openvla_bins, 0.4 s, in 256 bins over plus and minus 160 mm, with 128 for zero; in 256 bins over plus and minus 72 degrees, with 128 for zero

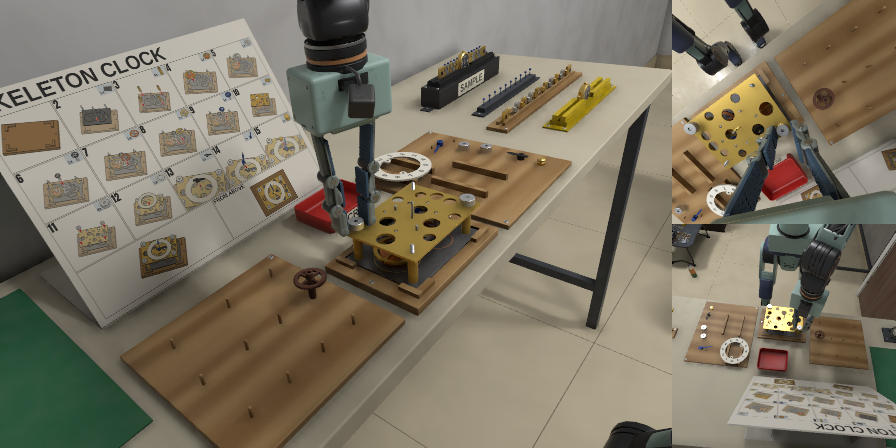R 21 -15 619, 11 84 54, -86 35 -37, 26. Base. Camera 396, -11 -84 -53

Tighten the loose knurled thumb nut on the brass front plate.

129 128 127 126 110 117 48 128 128 128
